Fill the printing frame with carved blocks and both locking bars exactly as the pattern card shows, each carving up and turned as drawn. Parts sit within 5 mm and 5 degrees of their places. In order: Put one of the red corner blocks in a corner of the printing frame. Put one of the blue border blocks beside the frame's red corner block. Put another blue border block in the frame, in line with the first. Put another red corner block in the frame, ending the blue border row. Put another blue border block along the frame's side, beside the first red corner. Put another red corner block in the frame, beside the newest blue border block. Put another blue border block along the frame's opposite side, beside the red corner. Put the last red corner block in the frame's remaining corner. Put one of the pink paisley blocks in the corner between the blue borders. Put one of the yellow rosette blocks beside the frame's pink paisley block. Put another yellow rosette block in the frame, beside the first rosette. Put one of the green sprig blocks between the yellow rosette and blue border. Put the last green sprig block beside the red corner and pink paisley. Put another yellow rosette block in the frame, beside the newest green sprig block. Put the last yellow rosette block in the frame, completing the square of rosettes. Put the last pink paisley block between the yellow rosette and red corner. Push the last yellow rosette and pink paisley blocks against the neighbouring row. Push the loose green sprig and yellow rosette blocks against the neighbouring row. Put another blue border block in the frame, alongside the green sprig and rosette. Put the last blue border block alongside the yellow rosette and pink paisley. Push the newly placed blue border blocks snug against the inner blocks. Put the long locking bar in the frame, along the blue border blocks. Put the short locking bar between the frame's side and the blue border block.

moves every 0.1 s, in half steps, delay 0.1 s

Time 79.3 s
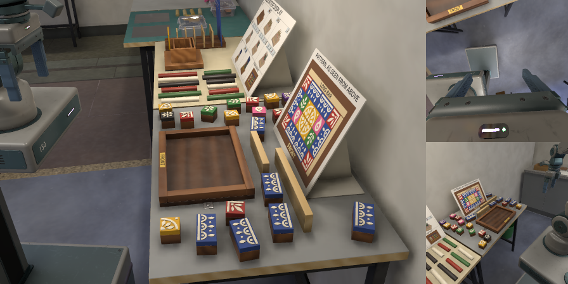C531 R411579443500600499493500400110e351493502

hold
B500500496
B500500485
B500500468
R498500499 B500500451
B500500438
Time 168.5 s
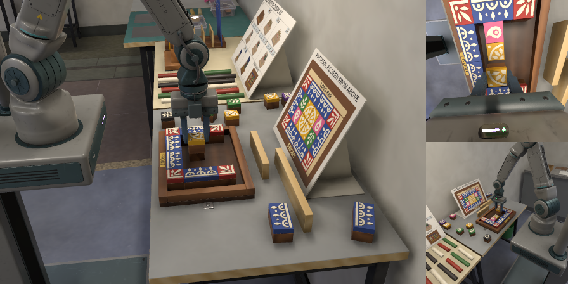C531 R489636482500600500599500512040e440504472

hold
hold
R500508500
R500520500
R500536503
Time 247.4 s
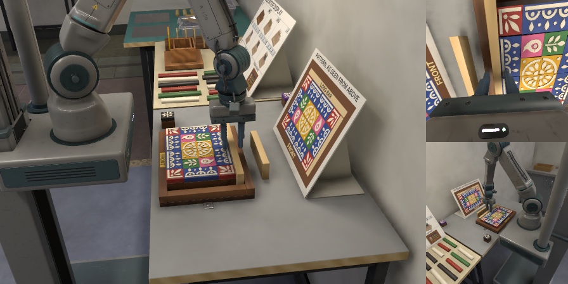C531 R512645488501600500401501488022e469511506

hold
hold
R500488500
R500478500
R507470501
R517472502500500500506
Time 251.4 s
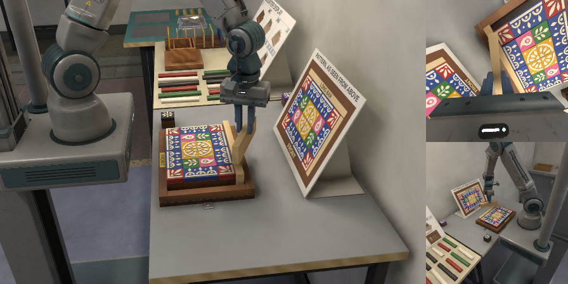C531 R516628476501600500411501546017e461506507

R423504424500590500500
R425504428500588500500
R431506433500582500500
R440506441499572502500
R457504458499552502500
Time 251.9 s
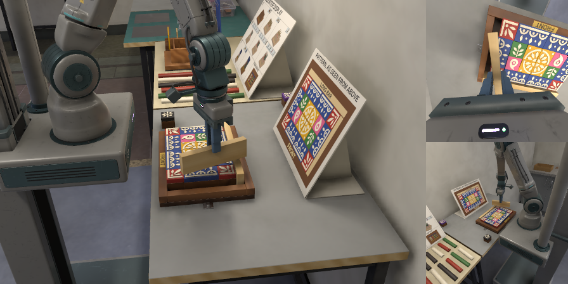C531 R497629458501600500469501595017e460504503

R474502475499530502500
R488502490500514500500
hold
hold
hold
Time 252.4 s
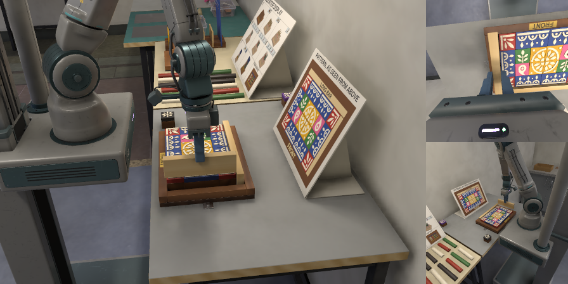C531 R492630453501600499489501599017e461505502

R500512500
R498526499502498501500
R497538500
R500540500
R503528505
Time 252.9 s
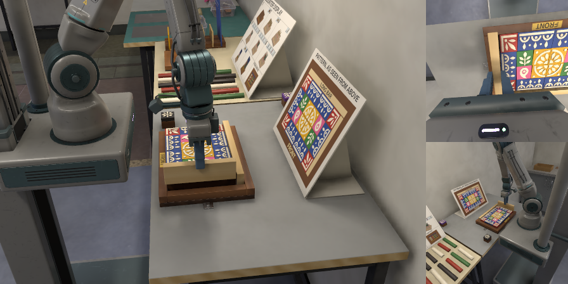C531 R492637453500600500488500599017e467508500

R508514509
R506508508
R502514504501500498500
R500524500
R500530500
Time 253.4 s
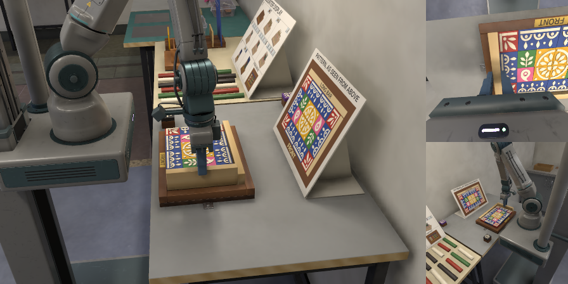C531 R493641454501600501488500599017e470510499

R500522500
R500510500
R500502500
hold
hold
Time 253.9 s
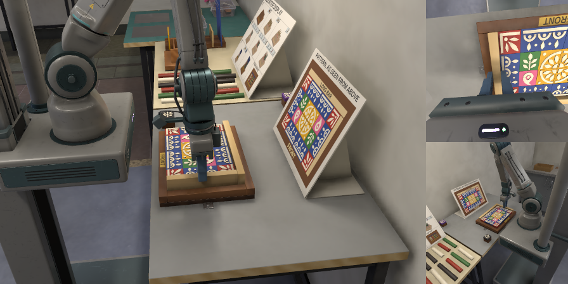C531 R493644454501600501488500599017e473512497

R500500500500500500515
R500500500500500500505
hold
hold
R500500500
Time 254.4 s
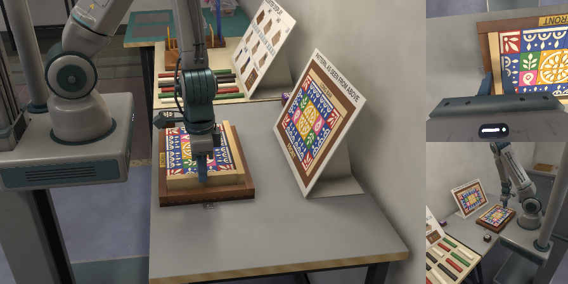C531 R493644454501600501488500599022e473512497

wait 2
R500488500
R500472503
R501450517
R503434537500500500538
R506426563
R509426584
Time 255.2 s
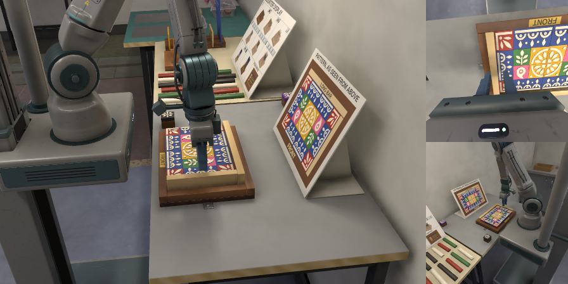C531 R493633459501600500488500599057e459505505

R512428597499500502500
R511432601
R510438593
R507452569
R505468541
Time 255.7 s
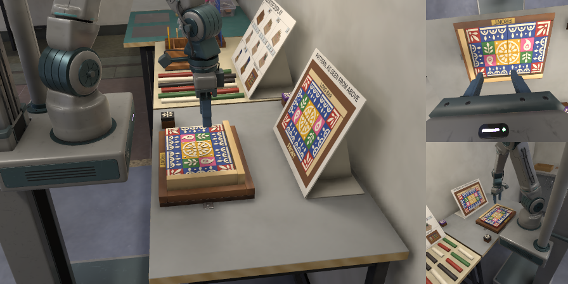C531 R496616482501600500488500599060e436498514

R503484518e480496496
hold
hold
R500500500
hold
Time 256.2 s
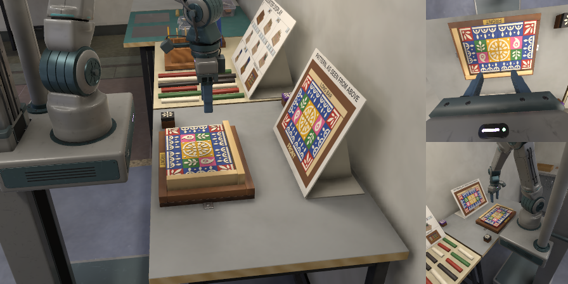C531 R496613486501600500488500599060e434498514

hold
hold
hold
hold
hold
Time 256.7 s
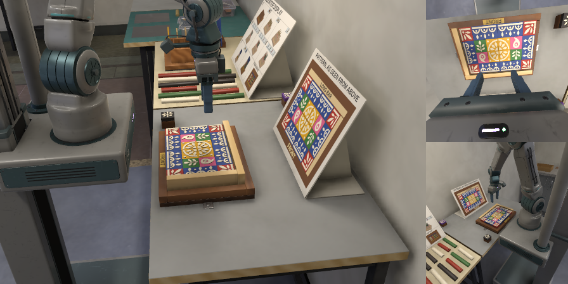C531 R496613486501600500488500599060e434498513

hold
hold
hold
hold
hold
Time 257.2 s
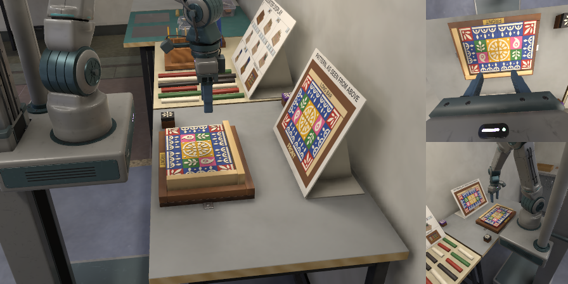C531 R496613486501600500488500599060e434498513

done
